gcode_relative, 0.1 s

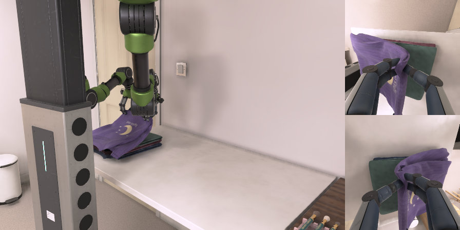R 499 66 170, -27 5 -96, -95 12 28, 0, tips 0 -6 141, 12 10 145, -12 12 145. L 540 267 170, -27 5 -96, 94 -21 -27, 0, tips 0 7 141, 12 -11 145, -12 -10 145. Base. Camera -732 -901 590, 81 53 -25, 55 -83 1

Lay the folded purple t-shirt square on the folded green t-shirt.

T1 G91 G1 X5.9 Y-0.9 Z-6.4 A0.0 B1.0 C0.1 S0.0
T1 M100 (index) 0.0 -1.5 -0.5
T2 G91 G1 X4.3 Y-0.7 Z-6.2 A0.1 B1.0 C0.1 S0.0
